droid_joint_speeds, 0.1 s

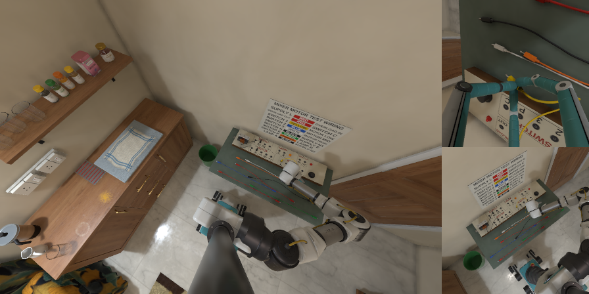R joints 68 53 -110 109 40 -84 -2, 520 -384 850, 18 -48 -86, 31 86 -41, 1, tips 0 -4 195, 9 1 197, -8 1 197. Torso joints 489. Base. Camera 31 19 1992, 37 20 -91, 46 -89 -1

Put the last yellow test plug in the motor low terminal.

[-0.14, 0.28, 0.28, 0.35, -0.08, 0.69, 0.65, 0.92, 0.000, 0.000, 0.000, 0.000, 0.000, 0.000, 0.000, 0.000, 0.000, 0.000, 0.000, 0.000, 0.00]
